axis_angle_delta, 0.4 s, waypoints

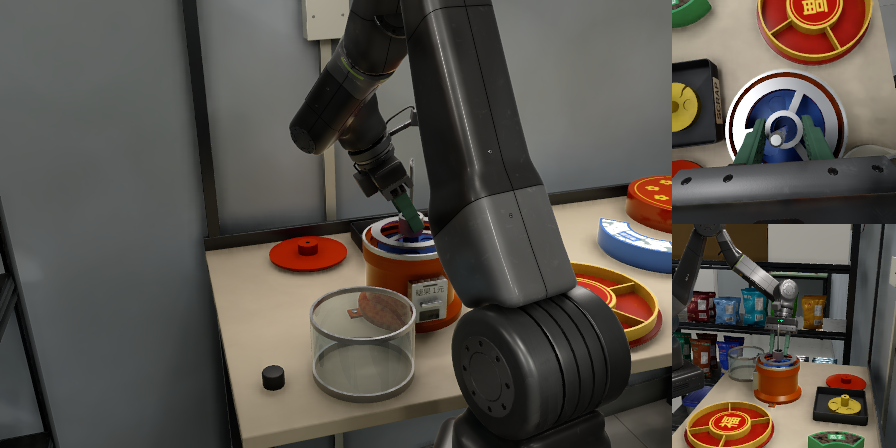R 297 -426 962, -39 -26 -88, -56 83 0, 39. Camera 35 536 1364, 35 -86 -38, -93 -37 -3

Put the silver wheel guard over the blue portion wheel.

position: 0.0 0.1 -0.9; gripper: 2.9
